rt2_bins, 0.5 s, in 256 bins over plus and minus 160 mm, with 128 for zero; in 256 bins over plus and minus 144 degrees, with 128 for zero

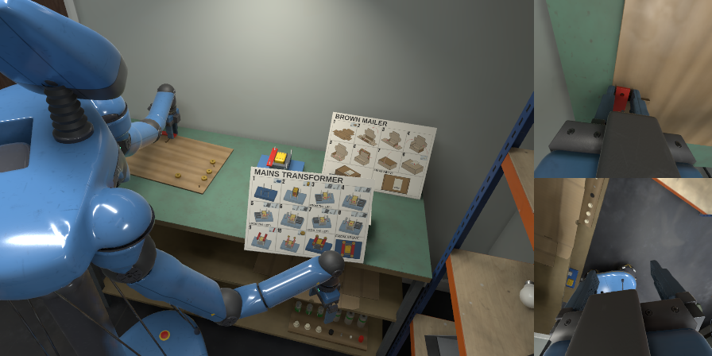R 590 -242 831, 0 0 -100, 0 -100 0, 94. L 331 801 888, 0 0 -100, -65 -76 0, 30. Base. Camera 140 -765 1936, 31 69 -65, 92 -38 4

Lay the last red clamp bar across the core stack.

0 128 128 128 128 128 128 0 129 128 139 128 128 128 254 128 128 128
